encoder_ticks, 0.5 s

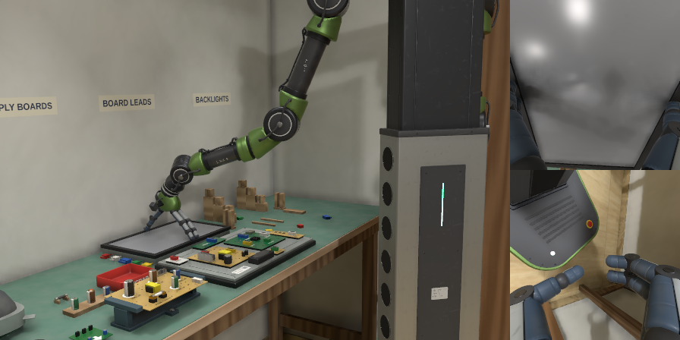R joints 31 -11 31 0 -30 -98, 127 -146 602, 13 66 -74, 39 65 65, 28, tips 0 -23 129, 12 22 131, -12 22 131. L joints 70 16 57 24 -37 143, 282 696 807, -1 0 -100, 68 73 -1, 126, tips 0 103 127, 12 -103 128, -12 -103 128. Torso joints 780. Base. Camera -1396 683 1267, 98 -16 -15, -16 -99 -2
2396,1927,2400,2044,1705,934,28,0,-23,129,12,22,131,-12,22,131,2843,2225,2692,2319,1626,3672,126,0,103,127,12,-103,128,-12,-103,128,780,0,0,2048

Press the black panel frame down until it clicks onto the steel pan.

2395,1927,2401,2045,1705,935,28,0,-23,129,12,22,131,-12,22,131,2866,2112,3015,2261,1421,3749,126,0,103,127,12,-103,129,-12,-102,129,781,0,0,2048
